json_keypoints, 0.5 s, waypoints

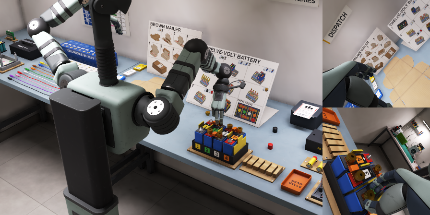R 464 -196 129, 0 0 -100, -95 -33 0, 24, tips 13 22 104, 21 57 105, 6 60 105, -9 36 47. L 435 362 399, 0 0 -100, -100 0 0, 81, tips 13 10 103, 18 -89 104, 3 -89 105, -11 -90 102. Base. Camera -854 -1016 1087, 66 57 -50, 63 -78 -6
{"right": {"points": [463.8, -195.4, 248.8, 484.8, -188.8, 128.8, 443.2, -203.1, 128.8], "thumb": [13.0, 21.6, 103.8], "index": [20.6, 56.8, 105.0], "middle": [5.7, 59.5, 105.0], "ring": [-8.6, 35.9, 47.0]}, "left": {"points": [435.7, 362.2, 519.3, 385.1, 361.9, 399.5, 485.7, 362.0, 399.2], "thumb": [12.6, 10.3, 103.3], "index": [17.7, -89.0, 104.3], "middle": [3.4, -89.5, 105.3], "ring": [-10.5, -90.1, 102.1]}, "base": [0.0, 0.0, 0.000]}

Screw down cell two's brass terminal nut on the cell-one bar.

{"right": {"points": [463.4, -196.2, 249.1, 466.6, -174.1, 129.0, 460.6, -219.3, 129.1], "thumb": [13.1, 20.7, 103.7], "index": [20.6, 57.5, 104.9], "middle": [5.7, 58.8, 105.4], "ring": [-8.6, 33.9, 54.9]}, "left": {"points": [435.0, 361.1, 519.9, 384.6, 361.0, 399.9, 485.2, 361.0, 399.9]}, "base": [-0.2, 0.0, 0.000]}
